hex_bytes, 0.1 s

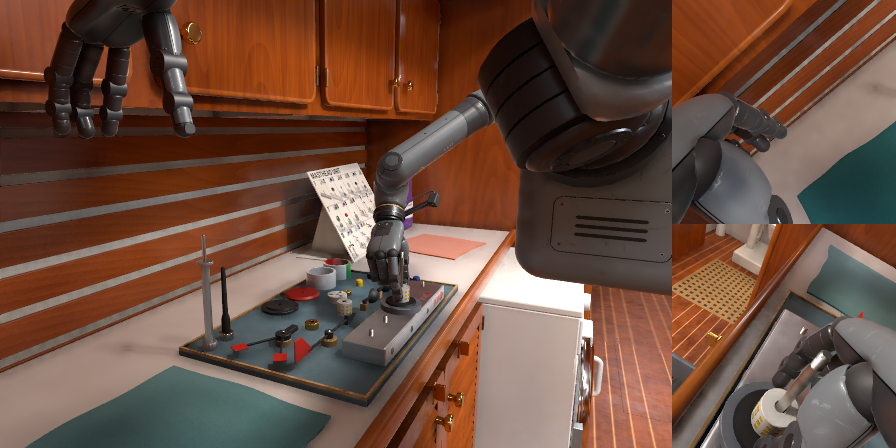R 122 307 891, 19 98 -9, -45 1 -89, 26, tips 17 17 123, 26 76 125, 6 44 71, -13 41 63. L -182 -7 446, 0 100 1, 87 0 -50, 96, tips 17 13 122, 29 -106 123, 6 -107 125, -18 -107 121. Base. Camera 390, 0 20 98, 100 1 0

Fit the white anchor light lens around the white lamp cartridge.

8077FF7DD800800800B367FF7DE8007FC819800800800800800800800800800800800800800000800800800800800800800800800800800800800800800
